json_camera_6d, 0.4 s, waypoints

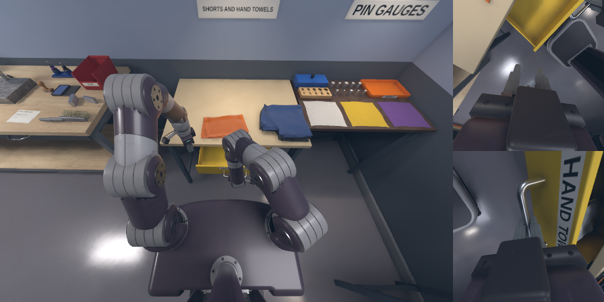R 56 162 953, 0 7 100, 0 -100 7, 12. L -192 -23 780, 0 53 85, 50 74 -46, 34. Base. Head 0 58. Camera 1592, 0 -53 -85
{"right": {"position": [0.056, 0.162, 0.953], "rotation": [-1.000, -0.002, 0.005, 0.003, -0.997, 0.071], "gripper": 0.012}, "left": {"position": [-0.192, -0.023, 0.780], "rotation": [0.866, -0.425, 0.266, 0.501, 0.736, -0.456], "gripper": 0.034}, "base": [0.000, 0.000, 0.000], "head": [-0.001, 1.011]}

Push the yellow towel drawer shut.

{"right": {"position": [0.057, 0.085, 1.002], "rotation": [-1.000, 0.012, -0.004, -0.011, -0.990, -0.139], "gripper": 0.000}, "left": {"position": [-0.192, -0.023, 0.781], "rotation": [0.866, -0.424, 0.266, 0.501, 0.735, -0.457], "gripper": 0.034}, "base": [0.000, 0.000, 0.000], "head": [-0.001, 1.011]}
